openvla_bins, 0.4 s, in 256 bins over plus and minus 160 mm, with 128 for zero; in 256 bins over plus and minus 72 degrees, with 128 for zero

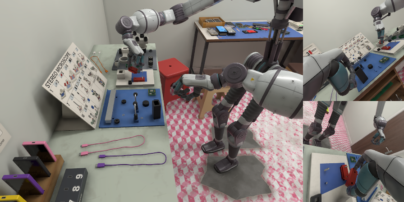R -107 -204 1125, -20 88 43, 75 42 -52, 42, tips 20 15 153, 22 100 155, 9 56 79. L 129 -18 837, -41 63 66, 89 43 14, 0, tips 24 -48 133, 28 -65 135, 9 -55 85. Base. Camera 1478, -1 -76 -65

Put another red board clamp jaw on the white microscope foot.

135 113 146 128 105 109 59 128 128 128 128 128 128 128 128 128 128 128 128 128 128 128 0 128 128 128 128 128 128 128 128 128 128 128 128
